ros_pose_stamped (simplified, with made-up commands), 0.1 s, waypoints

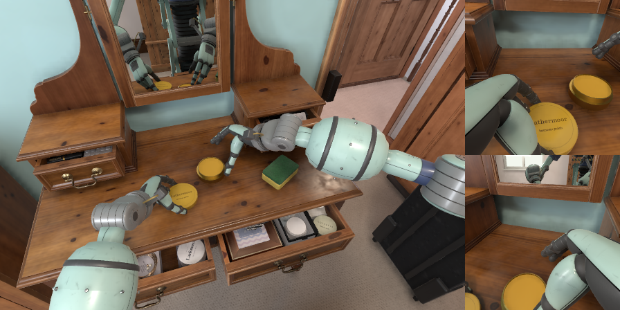R 701 78 830, 3 56 -83, 100 1 4, 96, tips 15 -13 123, 24 104 125, 7 106 126, -10 40 66. L 633 215 774, 6 -57 -82, -99 -15 3, 49, tips 13 -6 125, 17 -95 124, 6 -45 62, -10 -43 56. Camera 230 186 1350, 65 -19 -73, -28 -96 0
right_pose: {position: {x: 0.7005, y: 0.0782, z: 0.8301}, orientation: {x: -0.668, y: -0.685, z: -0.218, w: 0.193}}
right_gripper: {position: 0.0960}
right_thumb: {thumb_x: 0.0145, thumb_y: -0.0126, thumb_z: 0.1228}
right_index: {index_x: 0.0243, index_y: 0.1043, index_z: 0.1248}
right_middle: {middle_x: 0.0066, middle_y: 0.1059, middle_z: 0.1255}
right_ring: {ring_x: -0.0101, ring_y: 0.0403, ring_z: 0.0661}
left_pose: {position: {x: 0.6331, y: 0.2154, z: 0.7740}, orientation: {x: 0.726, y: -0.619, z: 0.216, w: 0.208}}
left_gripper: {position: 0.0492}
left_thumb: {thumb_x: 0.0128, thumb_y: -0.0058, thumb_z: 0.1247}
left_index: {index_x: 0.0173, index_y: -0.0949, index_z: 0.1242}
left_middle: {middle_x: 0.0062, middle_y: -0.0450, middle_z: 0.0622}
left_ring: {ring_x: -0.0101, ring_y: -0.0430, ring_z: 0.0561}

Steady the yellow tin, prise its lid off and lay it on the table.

right_pose: {position: {x: 0.6725, y: 0.0460, z: 0.8629}, orientation: {x: -0.637, y: -0.737, z: -0.165, w: 0.152}}
right_gripper: {position: 0.0957}
right_thumb: {thumb_x: 0.0147, thumb_y: -0.0131, thumb_z: 0.1225}
right_index: {index_x: 0.0243, index_y: 0.1053, index_z: 0.1244}
right_middle: {middle_x: 0.0066, middle_y: 0.1061, middle_z: 0.1255}
right_ring: {ring_x: -0.0102, ring_y: 0.0404, ring_z: 0.0659}
left_pose: {position: {x: 0.6329, y: 0.2148, z: 0.7739}, orientation: {x: 0.726, y: -0.619, z: 0.216, w: 0.208}}
left_gripper: {position: 0.0488}
left_thumb: {thumb_x: 0.0113, thumb_y: -0.0092, thumb_z: 0.1246}
left_index: {index_x: 0.0173, index_y: -0.0996, index_z: 0.1231}
left_middle: {middle_x: 0.0061, middle_y: -0.0441, middle_z: 0.0631}
left_ring: {ring_x: -0.0100, ring_y: -0.0422, ring_z: 0.0560}
